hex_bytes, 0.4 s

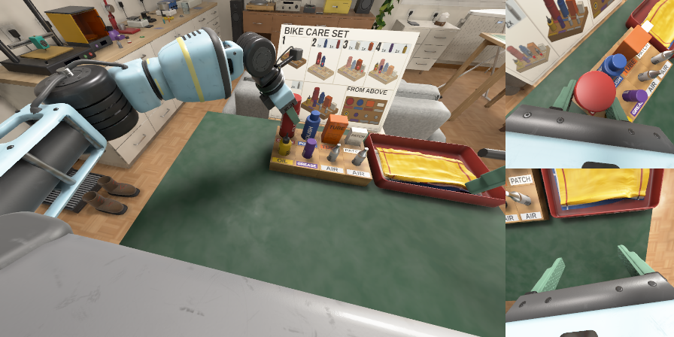R 436 244 148, 1 99 14, 100 0 -8, 99. L 117 304 447, 54 82 19, 31 1 -95, 49. Base. Head 12 52. Camera 415, 0 79 61, 100 0 0

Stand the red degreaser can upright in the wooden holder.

8008008008008008001A47A28048818008008009BE800800800800800
